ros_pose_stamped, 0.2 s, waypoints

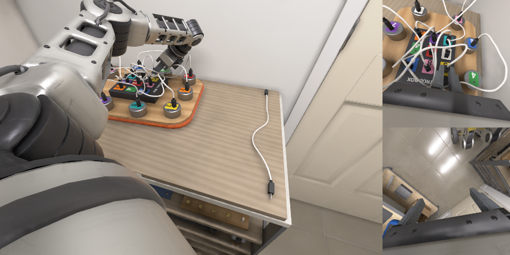R 343 -381 292, 0 0 -100, 0 100 0, 110. L 422 645 110, -36 61 -71, 86 51 0, 12. Base. Head 49 44. Camera 94 62 424, 48 55 -69, 75 -66 0
right_pose: {position: {x: 0.3430, y: -0.3809, z: 0.2919}, orientation: {x: 0.000, y: -1.000, z: 0.000, w: 0.000}}
right_gripper: {position: 0.1100}
left_pose: {position: {x: 0.4224, y: 0.6449, z: 0.1097}, orientation: {x: -0.455, y: -0.805, z: -0.189, w: 0.332}}
left_gripper: {position: 0.0119}
base: {forward: 0.0000, left: 0.0000, turn_left: 0.000}
head: {pan: 0.850, tilt: 0.759}

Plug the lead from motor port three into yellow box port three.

left_pose: {position: {x: 0.4224, y: 0.6449, z: 0.1047}, orientation: {x: -0.455, y: -0.804, z: -0.189, w: 0.332}}
left_gripper: {position: 0.0000}
head: {pan: 0.849, tilt: 0.759}
